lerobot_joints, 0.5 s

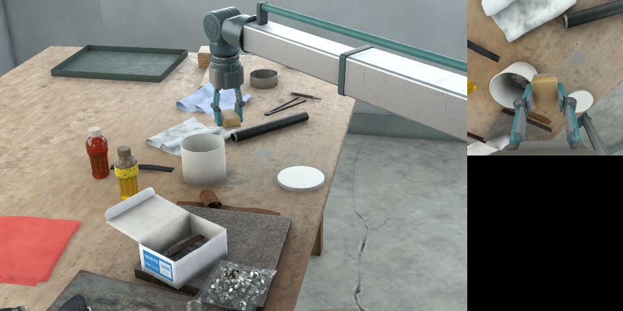R joints 35 92 260 263 0 -92 19, 851 -569 131, 0 0 -100, -81 -58 0, 39. Torso joints 590. Camera 419 858 780, 25 -86 -45, -96 -26 -4
{"j1.pos": 35.3, "j2.pos": 91.7, "j3.pos": 259.8, "j4.pos": 262.6, "j5.pos": -0.1, "j6.pos": -91.6, "j7.pos": 19.0, "grip.pos": 40, "t1.pos": 589.8}

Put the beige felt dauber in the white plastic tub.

{"j1.pos": 30.9, "j2.pos": 91.4, "j3.pos": 265.9, "j4.pos": 268.7, "j5.pos": 0.4, "j6.pos": -91.4, "j7.pos": -3.8, "grip.pos": 31, "t1.pos": 589.9}
